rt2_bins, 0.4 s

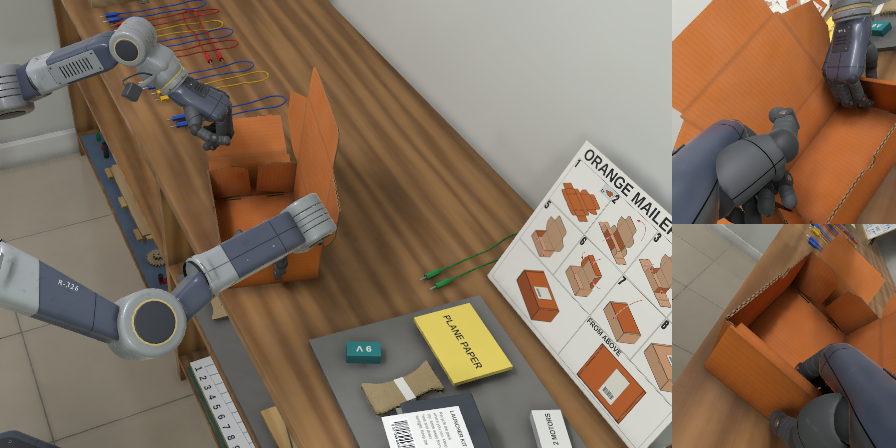R 614 -65 830, -1 0 -100, 9 100 0, 3, tips 16 43 122, 19 62 125, 3 60 124, -12 59 120, -27 58 109. L 574 152 954, 11 -8 -99, -81 57 -13, 0, tips 54 -89 71, 19 -34 109, 5 -33 93, -9 -28 91, -22 -32 98. Base. Camera 214 -1128 1925, 33 68 -65, 92 -40 4

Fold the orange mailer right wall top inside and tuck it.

0 126 128 129 128 127 128 255 128 128 128 128 128 128 128 128 128 128 128 128 128 128 128 126 128 129 128 127 128 255 128 127 127 128 130 123 128 129 119 128 129 120 132 129 124 126 128 128
